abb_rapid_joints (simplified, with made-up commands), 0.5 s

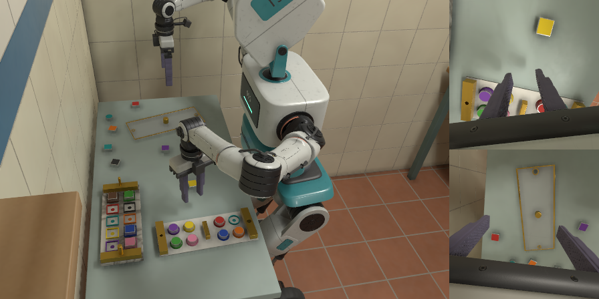R joints -11 128 23 110 128 -85 30, 373 -346 201, 0 0 -100, 0 100 0, 128. L joints 119 45 -114 124 -75 77 6, 363 175 62, 0 0 -100, -92 -39 0, 44. Torso joints 276. Base. Camera 515 1070 1014, -20 -74 -64, -97 23 5
T_ROB_R: MoveAbsJ [-10.5,128.0,23.0,109.9,128.0,-85.5,29.8], v10, fine, tool0;
T_ROB_R: g_MoveTo 128.0;
T_ROB_L: MoveAbsJ [118.6,45.1,-114.2,123.7,-74.8,77.1,5.6], v10, fine, tool0;
T_ROB_L: g_MoveTo 43.7;
Set_torso [276.4];
Set_base [0.0,0.0,0.0];

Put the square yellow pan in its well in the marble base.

T_ROB_R: MoveAbsJ [-10.5,128.0,23.0,109.9,128.0,-85.4,29.8], v10, fine, tool0;
T_ROB_L: MoveAbsJ [114.4,30.0,-109.4,121.2,-75.1,74.0,1.4], v200, fine, tool0;
Set_base [-0.1,0.0,0.0];
